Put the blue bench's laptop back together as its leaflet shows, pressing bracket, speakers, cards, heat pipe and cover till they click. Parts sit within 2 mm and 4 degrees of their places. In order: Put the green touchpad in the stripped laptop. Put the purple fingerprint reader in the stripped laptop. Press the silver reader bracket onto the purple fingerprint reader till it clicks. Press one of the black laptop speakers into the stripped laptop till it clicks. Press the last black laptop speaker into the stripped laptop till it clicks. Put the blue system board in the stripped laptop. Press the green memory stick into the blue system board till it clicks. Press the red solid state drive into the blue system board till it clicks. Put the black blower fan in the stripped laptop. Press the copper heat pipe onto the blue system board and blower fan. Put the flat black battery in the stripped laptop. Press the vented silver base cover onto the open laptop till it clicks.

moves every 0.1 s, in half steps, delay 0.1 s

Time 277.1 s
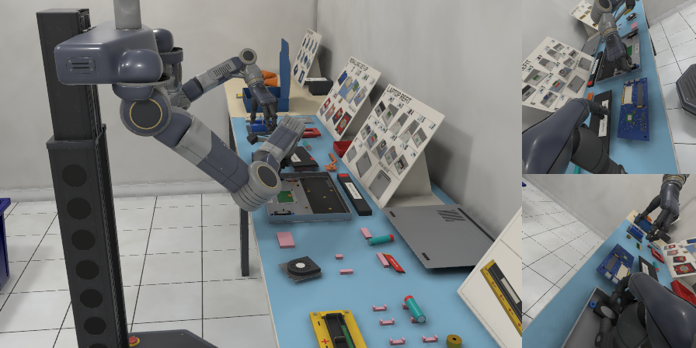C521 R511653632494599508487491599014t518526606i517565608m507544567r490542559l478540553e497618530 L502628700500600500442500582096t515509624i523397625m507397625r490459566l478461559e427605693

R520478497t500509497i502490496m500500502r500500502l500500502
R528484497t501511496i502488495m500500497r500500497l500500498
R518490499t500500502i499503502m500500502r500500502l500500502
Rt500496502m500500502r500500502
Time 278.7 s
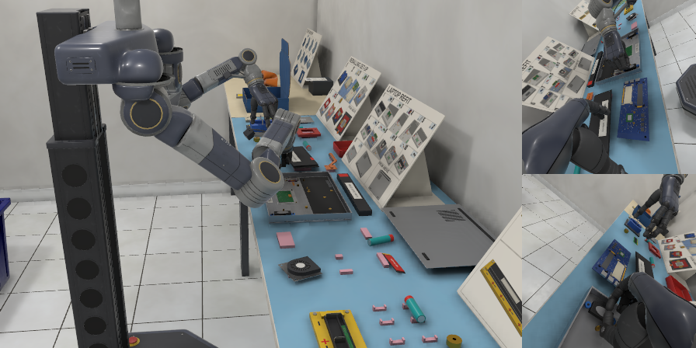C521 R512652632499600503492497600000t517537607i519552608m507543574r490540566l479539560e499616531 L502628700500600500442500582096t515509624i523397625m507397625r490459566l478461559e427605693

R498512500t500504500i500499499
Rt500502500
R500504498t501506496i501494496m500500499r500500499l500500499
R500492498t502512492i502488492m500500497r500500497l500500497
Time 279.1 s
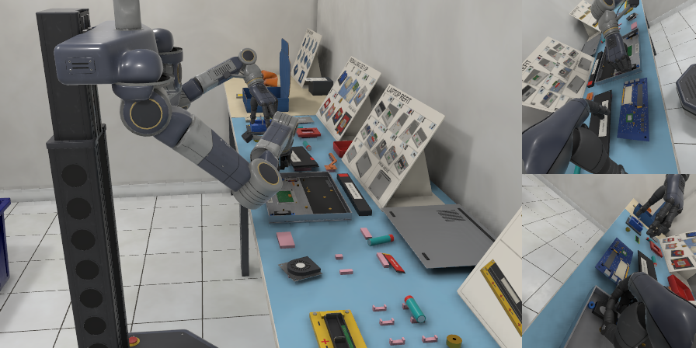C521 R511653632500600503493497600000t517540607i519551608m507543574r490540566l479539560e498617531 L502628700500600500442500582096t515509624i523397625m507397625r490459566l478461559e427605693

R500476498t503516489i503485489l501500497
R498450498m500500497r500500497e518476503
R498436498m500500497r500500497l501501498
R498444496m500500497l501500498
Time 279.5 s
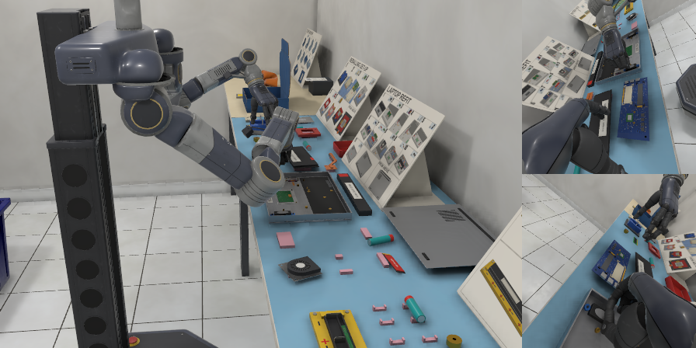C521 R512646632500600502493498600000t517541606i520550607m507544570r490540562l479539557e501613531 L502629700500600500442500582096t515509624i523397625m507397625r490459566l478461559e427605693

R498460498m500500497r500500497l500500498
R498480498m500500497r500500497l500500498
Rm500500497l500500498
Rm500500497r499501498l500501498
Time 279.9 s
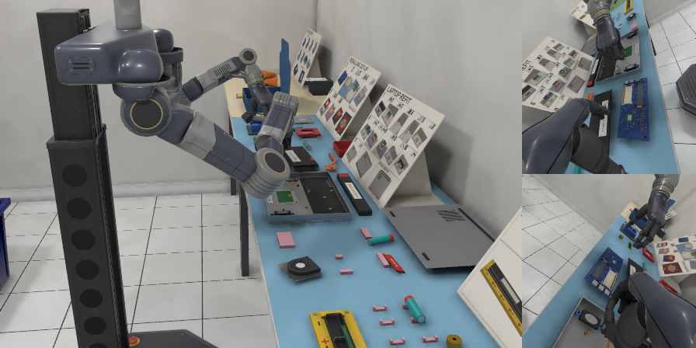C521 R511639632500600502493498600000t517541606i520550607m507544566r491540559l479540554e502610532 L502628700500600500442500582096t515509624i523397625m507397625r490459566l478461559e427605693

Rl500501498
R498498496m500501498
R499498484500502500500r500501499l500501499 L500500492500494498500
R502496468500504500500m500501499r500501499l500501499 L499502486500488498500
